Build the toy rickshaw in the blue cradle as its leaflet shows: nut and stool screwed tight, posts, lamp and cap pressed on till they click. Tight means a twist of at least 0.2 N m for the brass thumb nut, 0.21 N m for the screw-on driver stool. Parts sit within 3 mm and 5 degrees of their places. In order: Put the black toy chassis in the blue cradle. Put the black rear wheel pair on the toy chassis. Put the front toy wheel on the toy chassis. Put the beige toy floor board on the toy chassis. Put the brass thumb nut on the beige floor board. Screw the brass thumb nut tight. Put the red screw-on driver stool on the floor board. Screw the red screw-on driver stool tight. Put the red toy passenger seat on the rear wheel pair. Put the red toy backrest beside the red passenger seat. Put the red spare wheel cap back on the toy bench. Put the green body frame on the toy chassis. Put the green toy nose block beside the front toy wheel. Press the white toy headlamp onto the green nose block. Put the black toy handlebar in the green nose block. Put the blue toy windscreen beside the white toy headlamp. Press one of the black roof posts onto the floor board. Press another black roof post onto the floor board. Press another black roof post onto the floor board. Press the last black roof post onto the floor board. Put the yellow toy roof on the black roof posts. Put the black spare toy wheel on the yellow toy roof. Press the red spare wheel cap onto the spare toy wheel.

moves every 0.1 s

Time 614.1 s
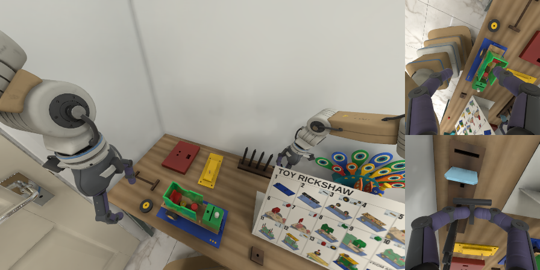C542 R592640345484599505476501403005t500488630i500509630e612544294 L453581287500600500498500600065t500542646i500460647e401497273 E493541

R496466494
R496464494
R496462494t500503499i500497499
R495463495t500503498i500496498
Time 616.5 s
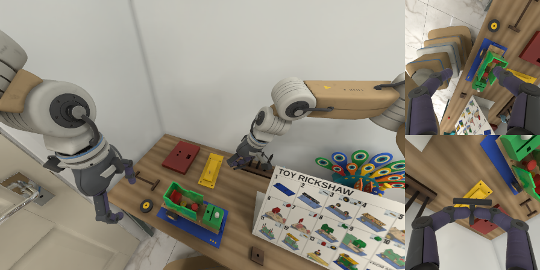C542 R532609327479597513407484468004t500489630i500509630e596530303 L453581287500600500498500600065t500542646i500460647e401497273 E493541

R480496470494526505500
R481495473495524504500e486497505
R485497478496519503500e486490503
R489497484497513502500
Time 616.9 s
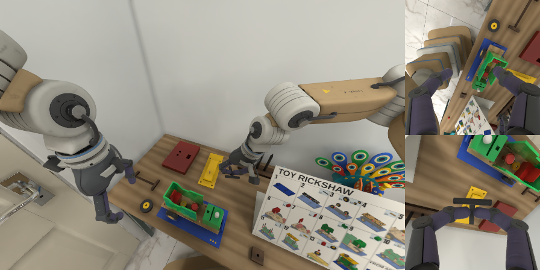C542 R525608318478597514402478498004t500489630i500509630e592528305 L453581287500600500498500600065t500542646i500460647e402497273 E493541

R495498491498507501500
Ri500496498
Rt500502499i500497499
hold
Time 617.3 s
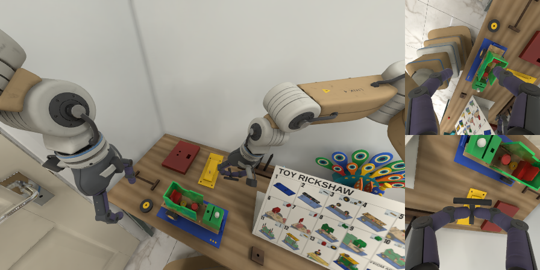C542 R524608317478597514403478503004t500489630i500509631e590527305 L453580287500600500498500600065t500542646i500460647e401497273 E493541

R500499499i500497498
hold
R500500499
hold
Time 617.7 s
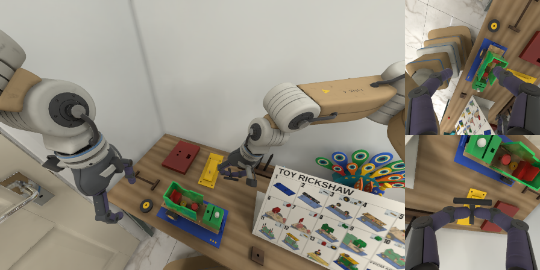C542 R524608317478597513403478503004t500489630i500509631e590527305 L453580287500600500498500600065t500542646i500460647e401497273 E493541

hold
hold
R500499499 B497502502
B488509508
B476519517
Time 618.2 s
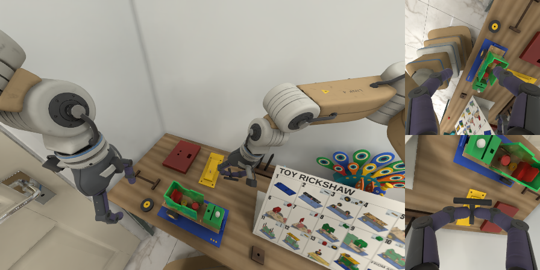C542 R524609316478597513403477503004t500489630i500509631e589527304 L453580286500600500498500600065t500542646i500460647e400497272 E493541

B466527524
B460531528
B459532529
B462530528
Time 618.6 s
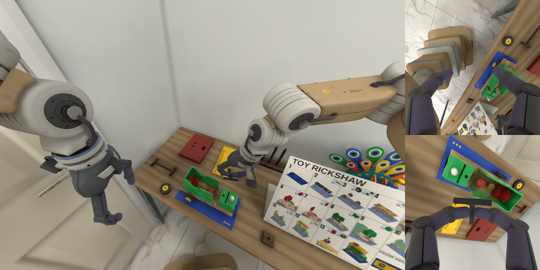C541 R524608316478597514403478502004t500489630i500509631e591527305 L453580286501600501498499600065t500542646i500460647e402497273 E493541

B470523522
B482514513
hold
hold
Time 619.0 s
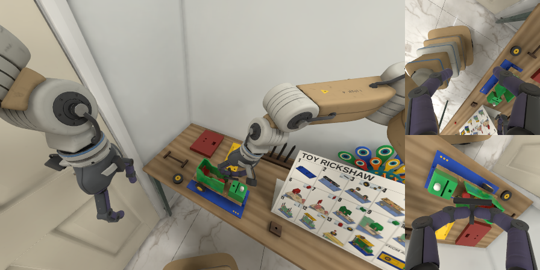C541 R524608318478597514402478503004t500489630i500509631e591527306 L454581288501600500498500600065t500542646i500460647e403497275 E493541

hold
hold
R499497496
hold
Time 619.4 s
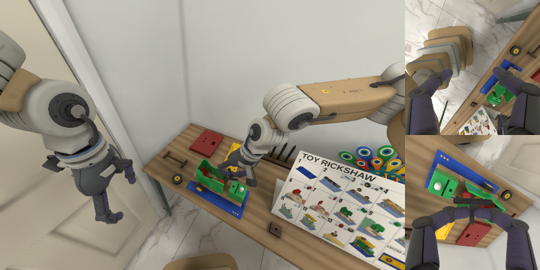C542 R524608317478597514403478502004t500489630i500509631e590527305 L453580287500600500498500600065t500542646i500460647e401497273 E493541

hold
hold
R501499499500503502500
R501499499500506504500
